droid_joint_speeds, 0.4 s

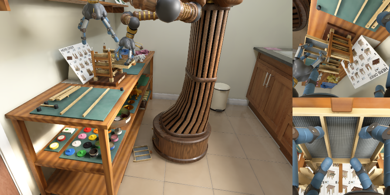R joints 7 86 -95 112 66 -96 73, 562 133 978, 34 -9 -94, 81 54 24, 81, tips 0 -58 178, 58 2 178, 0 42 174, -42 0 175. L joints 66 90 -71 97 103 -98 -91, 674 405 1181, 5 -25 -97, 56 81 -18, 180, tips 0 100 179, 146 0 157, 0 -99 179, -145 0 158. Torso joints 333. Base. Camera 427 1475 1302, -3 -90 -44, -100 4 0

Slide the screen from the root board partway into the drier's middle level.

[0.00, 0.00, 0.00, 0.00, 0.00, 0.00, 0.00, 0.55, 0.000, -0.031, 0.006, 0.042, 0.021, 0.009, 0.000, 0.008, 0.000, -0.008, 0.000, 0.000, 0.00, 0.00, 0.00, 0.00, 0.00, 0.00, 0.00, 0.08, 0.000, 0.000, 0.000, 0.000, 0.000, 0.000, 0.000, 0.000, 0.000, 0.000, 0.000, 0.000, 0.000, 0.000, 0.000, 0.000]
